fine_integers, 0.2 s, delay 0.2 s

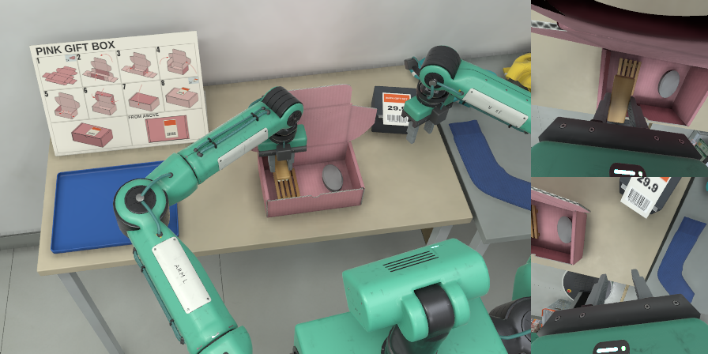R 588 -273 197, 0 0 -100, 34 -94 0, 45. L 628 55 123, 0 0 -100, -9 -100 0, 31. Base. Camera -208 282 1286, 57 -13 -81, -24 -97 -1
58809,-27255,19654,-30953,-5372,23,4455,62814,5509,12316,-31366,1493,-67,3127,0,0,0

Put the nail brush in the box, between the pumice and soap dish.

58826,-27341,19619,-30955,-5375,24,4455,63407,-2806,10804,-31403,1382,-100,2849,7,-7,1
